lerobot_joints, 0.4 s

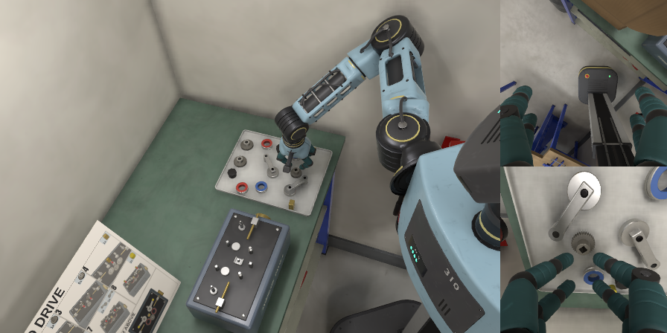R joints 79 118 -115 123 64 -66 45, 195 -520 908, -11 -17 -98, 84 -54 0, 21, tips 19 -19 131, 19 18 131, -19 18 131, -19 -18 131. L joints 112 51 -85 117 -67 103 -20, 378 162 1217, 0 0 -100, 0 -100 0, 112, tips 19 66 131, 19 -66 131, -19 -66 131, -19 66 131. Torso joints 795. Base. Camera 419 207 1978, -7 -57 -82, -96 25 -10
{"right_j1.pos": 78.5, "right_j2.pos": 118.1, "right_j3.pos": -115.1, "right_j4.pos": 122.8, "right_j5.pos": 64.0, "right_j6.pos": -65.7, "right_j7.pos": 45.4, "right_grip.pos": 19, "right_thumb_x.pos": 18.6, "right_thumb_y.pos": -18.7, "right_thumb_z.pos": 131.2, "right_index_x.pos": 18.6, "right_index_y.pos": 18.4, "right_index_z.pos": 131.1, "right_middle_x.pos": -18.6, "right_middle_y.pos": 18.5, "right_middle_z.pos": 131.1, "right_ring_x.pos": -18.6, "right_ring_y.pos": -18.2, "right_ring_z.pos": 131.3, "left_j1.pos": 112.1, "left_j2.pos": 50.5, "left_j3.pos": -84.9, "left_j4.pos": 117.1, "left_j5.pos": -67.0, "left_j6.pos": 102.8, "left_j7.pos": -20.1, "left_grip.pos": 100, "left_thumb_x.pos": 18.6, "left_thumb_y.pos": 66.1, "left_thumb_z.pos": 131.0, "left_index_x.pos": 18.6, "left_index_y.pos": -66.1, "left_index_z.pos": 131.0, "left_middle_x.pos": -18.6, "left_middle_y.pos": -66.1, "left_middle_z.pos": 131.0, "left_ring_x.pos": -18.6, "left_ring_y.pos": 66.2, "left_ring_z.pos": 131.0, "t1.pos": 795.3, "forward.pos": 0.0, "left.pos": 0.0, "turn_left.pos": 0.0}

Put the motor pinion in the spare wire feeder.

{"right_j1.pos": 77.9, "right_j2.pos": 114.9, "right_j3.pos": -118.6, "right_j4.pos": 120.1, "right_j5.pos": 62.4, "right_j6.pos": -61.9, "right_j7.pos": 47.6, "right_grip.pos": 19, "right_thumb_x.pos": 18.6, "right_thumb_y.pos": -18.8, "right_thumb_z.pos": 131.2, "right_index_x.pos": 18.6, "right_index_y.pos": 18.1, "right_index_z.pos": 131.4, "right_middle_x.pos": -18.6, "right_middle_y.pos": 18.1, "right_middle_z.pos": 131.4, "right_ring_x.pos": -18.6, "right_ring_y.pos": -18.1, "right_ring_z.pos": 131.4, "left_j1.pos": 112.1, "left_j2.pos": 50.6, "left_j3.pos": -84.9, "left_j4.pos": 117.1, "left_j5.pos": -66.9, "left_j6.pos": 102.8, "left_j7.pos": -20.1, "left_grip.pos": 100, "left_thumb_x.pos": 18.6, "left_thumb_y.pos": 66.1, "left_thumb_z.pos": 131.0, "left_index_x.pos": 18.6, "left_index_y.pos": -66.1, "left_index_z.pos": 131.0, "left_middle_x.pos": -18.6, "left_middle_y.pos": -66.1, "left_middle_z.pos": 131.0, "left_ring_x.pos": -18.6, "left_ring_y.pos": 66.2, "left_ring_z.pos": 131.0, "t1.pos": 795.3, "forward.pos": 0.1, "left.pos": 0.0, "turn_left.pos": 0.0}
